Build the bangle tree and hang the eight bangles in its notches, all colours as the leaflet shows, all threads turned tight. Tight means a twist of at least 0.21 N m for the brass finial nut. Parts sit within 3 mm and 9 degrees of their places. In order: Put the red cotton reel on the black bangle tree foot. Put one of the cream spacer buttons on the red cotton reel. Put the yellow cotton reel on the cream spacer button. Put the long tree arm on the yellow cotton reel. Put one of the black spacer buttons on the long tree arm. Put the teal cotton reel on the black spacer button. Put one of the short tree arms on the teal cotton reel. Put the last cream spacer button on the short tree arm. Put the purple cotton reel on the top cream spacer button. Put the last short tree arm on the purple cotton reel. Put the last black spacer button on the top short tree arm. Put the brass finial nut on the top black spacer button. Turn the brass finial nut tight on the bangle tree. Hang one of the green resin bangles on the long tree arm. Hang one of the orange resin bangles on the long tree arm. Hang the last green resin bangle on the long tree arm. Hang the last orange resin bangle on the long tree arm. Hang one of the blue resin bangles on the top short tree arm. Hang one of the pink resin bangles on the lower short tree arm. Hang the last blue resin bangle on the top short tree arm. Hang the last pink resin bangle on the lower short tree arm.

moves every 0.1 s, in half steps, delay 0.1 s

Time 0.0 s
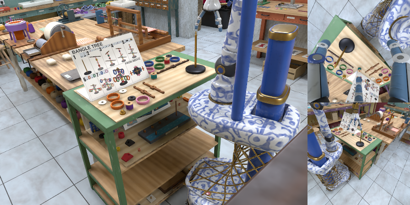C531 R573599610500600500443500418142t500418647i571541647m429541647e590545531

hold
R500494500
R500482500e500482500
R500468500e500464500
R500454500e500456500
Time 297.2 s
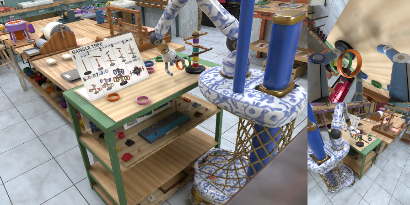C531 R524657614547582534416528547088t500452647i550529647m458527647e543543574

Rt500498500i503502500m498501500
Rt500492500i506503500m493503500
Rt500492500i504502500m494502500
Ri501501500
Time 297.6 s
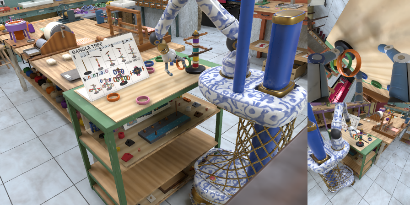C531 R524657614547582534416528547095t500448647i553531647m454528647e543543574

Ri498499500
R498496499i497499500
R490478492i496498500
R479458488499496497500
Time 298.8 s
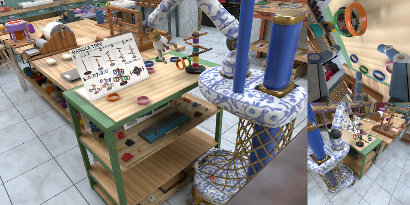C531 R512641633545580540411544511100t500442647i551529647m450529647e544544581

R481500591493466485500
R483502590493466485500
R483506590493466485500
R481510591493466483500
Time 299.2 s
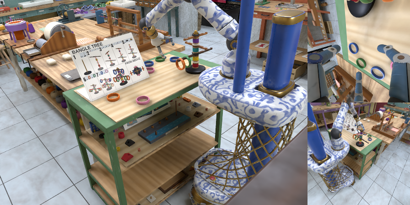C531 R508641653544577546418555487100t500442647i551529647m450529647e541551590

R483512591493466483500
R483516590493466483500
R486520588494466481500
R487526586494466481500
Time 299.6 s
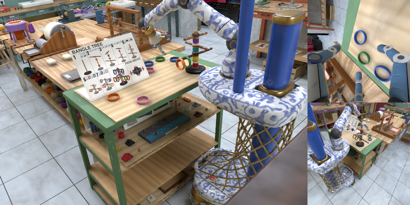C531 R504643672543575551432564464100t500442647i551529647m450529647e538561599

R486536582494466481500
R489546574494468481500
R491552550495476485500
R496548524499484491500
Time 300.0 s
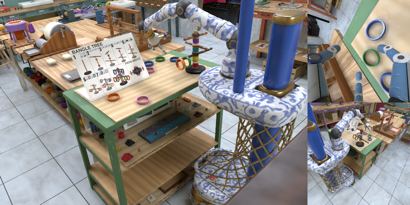C531 R501650690541572556453570446100t500442647i551529647m450529647e535575608

R497530508501490496500
hold
R500502500
R500500500500500500500
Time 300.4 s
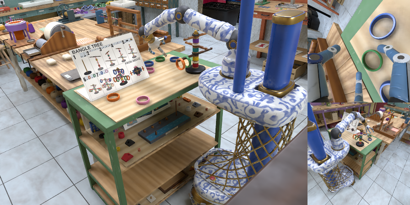C531 R500657693540570559460571442100t500442647i551529647m450529647e534580610

hold
hold
R501504504500486500500
R499510508499474502500
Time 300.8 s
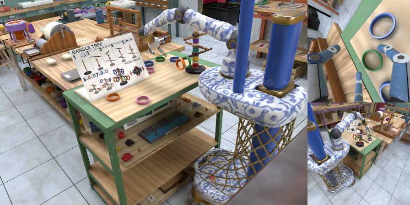C531 R500657693540570558460571442100t500442647i551529647m450529647e534581610

R499528508499476502500
R499548504500484500500
R497546501500492500500
R500532500
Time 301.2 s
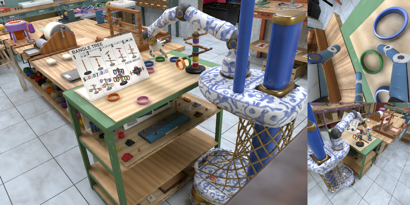C531 R500663695531571564470571436100t500442647i551529647m450529647e535578610

R500516500
hold
hold
Rm499501500
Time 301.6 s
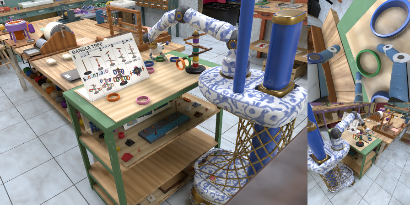C531 R500667695530571564470571436099t500442647i551528647m451528647e534580610

Ri491497500m510495500
Ri484494499m514492499
hold
hold
Rm508499500
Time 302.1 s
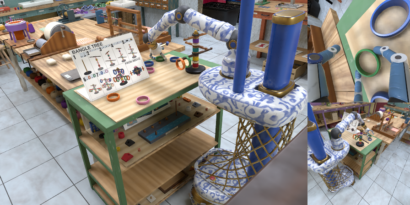C531 R500667695530571564470571436087t500442647i543524646m457522646e534580610

Rm508500500
hold
hold
hold
hold
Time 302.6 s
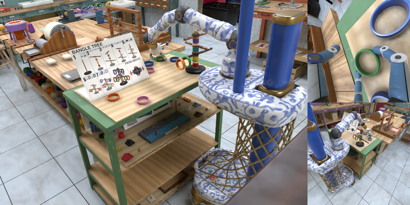C531 R500667695530571564470571436087t500442647i543523646m458523647e534580610

R506474500497500503500
R517448500493502508500
R546438497486504516500
R575442499479506524500
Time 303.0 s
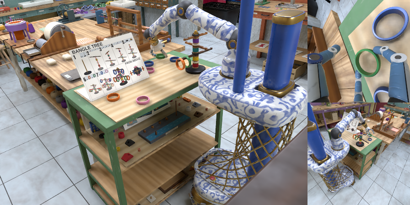C531 R502661695527574561467567434087t500442647i543523646m458523647e537575611

R592450496476508527500
R599460495474508527500
R603468496472508526500
R605472497472508526500
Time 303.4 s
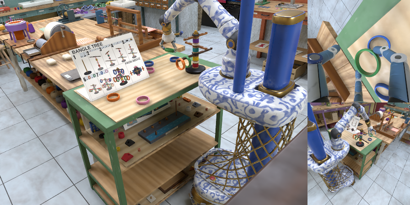C531 R522652693514588546452547426087t500442647i543523646m458523647e556555613

R604476494472510524500
R604478494472510524500
R606482495471510524500
R608484494470510525500
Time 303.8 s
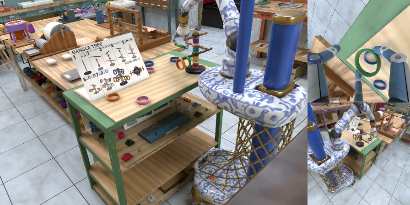C531 R544647691500596528440522423087t500442647i543523646m458523647e580546615

R607486491470508525500
R606490488471508524500
R606492488469510521500
R606494488469510521500
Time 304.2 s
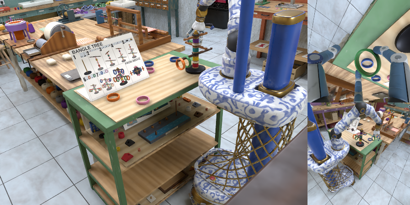C531 R566645688484598508434495425087t500442647i543523646m458523647e601545616

R605498484469508523500
R607500480469508521500
R604506475467510520500
R597512466466510520500
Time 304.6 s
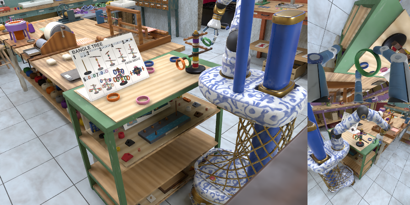C531 R588644683469594488431469434087t500442647i543523646m458523647e618550618

R574526452466508518500
R546538442469506517500e552540503
R510536448476504513500
R485526465485504507500
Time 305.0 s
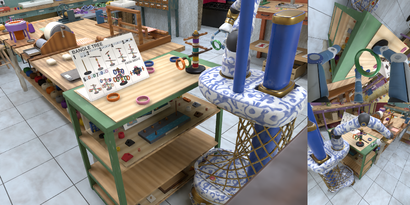C531 R601650672456585470433447448087t500442647i543523646m458523647e631558619

R481514483492502504500
hold
hold
R500500500
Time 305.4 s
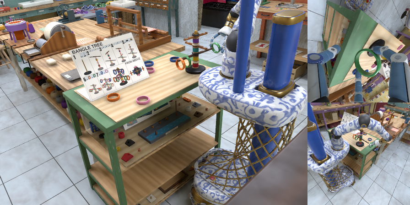C531 R598653668453582466434443451087t500442647i543523646m458523647e632560620

hold
hold
R486504486497498503500
R468508472494496504500
R453508460496496505500
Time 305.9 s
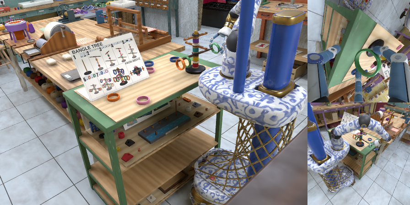C531 R596653666453581464435441452087t500442647i543523646m458523647e632560620

R444504455
R442502454
R444502455498500499500
R454502463
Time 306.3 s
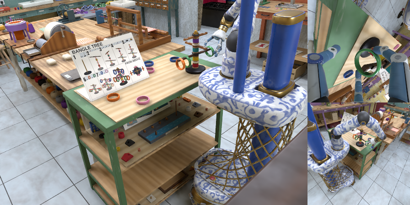C531 R584655657452580463437439452087t500442647i543523646m458523647e630556618

R467502474
R482500485
hold
hold
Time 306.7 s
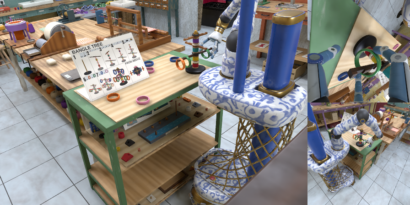C531 R578655652452580463437439452087t500442647i543523646m458523647e627553616

hold
R497508503
R494516504499500502500
R493516502495500509500
R494510498488500515500
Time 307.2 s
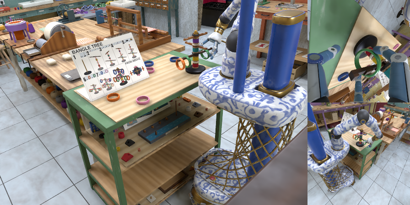C531 R577657652452579462437439452087t500442647i543523646m458523647e628555618

R495510496488500517500
R493510495488500515500
hold
hold
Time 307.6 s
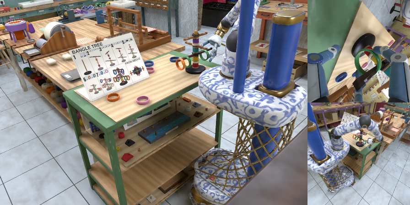C531 R575659652443570456445428457087t500442647i543523646m458523647e632562621

hold
R500500500i496499500m504499500
Ri500500501m501500500
Rt500499500i501501500m499501500
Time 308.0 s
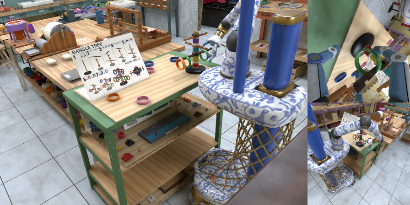C531 R575659651443569455445428458088t500442647i543523647m457523647e632563621

Rt500498500i501501500m498501500
Rt500497500i501501500m498501500
Rt500496500i502502500m498502500
Ri503502500m497502500
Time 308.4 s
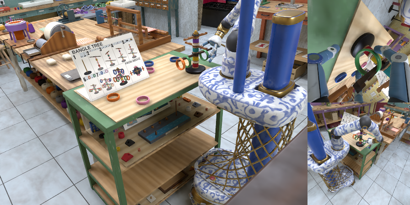C531 R575659651443569455445428458092t500440647i545524647m456524647e632563621

Rt500499500
Rt500503500i504503500m496503500
Rm496503500
R502496501t500503500
R512476508i501502500
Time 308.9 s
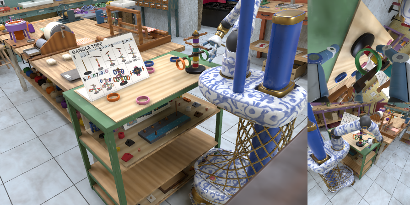C531 R575659651443569455445428458099t500440647i549527647m451527647e632563621

R524450517498504499500t500501500
R534426523497510497500t500501500
R540408525496516494500
R534398518494520494500
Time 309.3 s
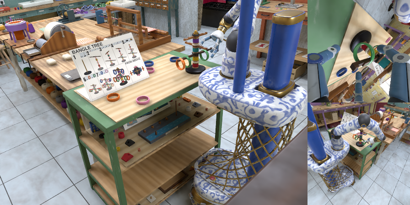C531 R580649655442569457443428461100t500441647i550529647m450528647e632558618

R523396506491522495500
R507396486491522495500
R489398466491520495500
R465414448491520495500
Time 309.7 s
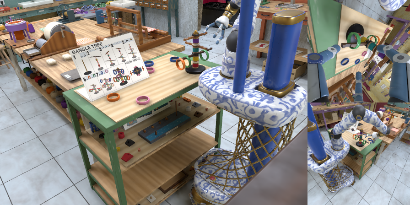C531 R585627656439571464434430474100t500442647i550529647m450528647e629545607

R447430435491522497500
R435446426491522497500
R429460424491520497500
R423472424491520497500
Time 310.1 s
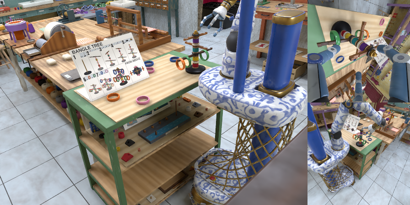C531 R574611643437572470428432489100t500442647i550529647m450528647e618531589

R420478425490522499500
R416484424490522499500
R416488426490520499500
R415492428490520499500
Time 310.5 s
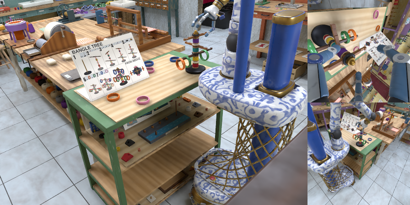C531 R557606627434572477426433505100t500442647i550529647m450528647e598523570

R413496429489522500500
R410498430489522500500e414518406
R409500432489522500500e422526407
R409502434489522500500e439532407
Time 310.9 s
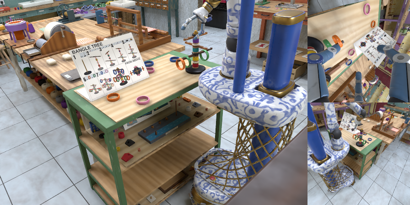C531 R538605613432571483427435522100t500442647i550529647m450528647e579524550

R409504434491520501500e454538408
R408506436490522503500e465542412
R405508439490522505500e470546415
R405510439490522505500e472552418
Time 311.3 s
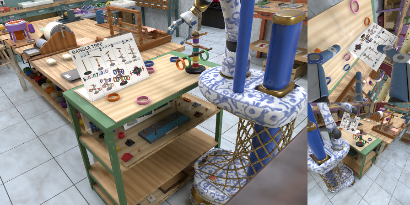C531 R518605599430571490432437537100t500442647i550529647m450528647e567533530

R404512441489522502500e480552425
R403512443488522504500e489548435
R403514445490520505500e480560436
R404516447489520507500e457586428
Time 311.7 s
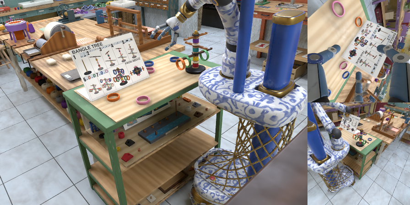C531 R497608587428569496440440553100t500442647i550529647m450528647e562543514

R400520448489522507500e452600430
R401522450489522507500e459602443
R402526453489520507500e467592456
R403530457489520507500e481562474
